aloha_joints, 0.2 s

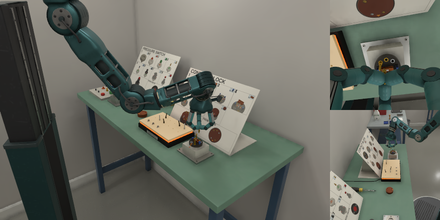R joints 8 28 83 43 -106 105, 533 12 114, -1 1 -100, -14 -99 -1, 0, tips 0 -8 136, 7 4 135, -7 4 136. Torso joints 811. Base. Camera 289 -900 650, 10 90 -43, 99 -11 -1
[0.134, 0.490, 1.456, 0.744, -1.852, 1.832, 0.00, 0.000, -0.008, 0.136, 0.007, 0.004, 0.135, -0.007, 0.004, 0.136, 0.811, 0.000, 0.000, 0.000]

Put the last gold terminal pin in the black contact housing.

[0.134, 0.474, 1.401, 0.718, -1.791, 1.783, 0.00, 0.000, -0.002, 0.130, -0.001, -0.001, 0.129, 0.002, -0.001, 0.128, 0.811, 0.000, 0.000, 0.000]
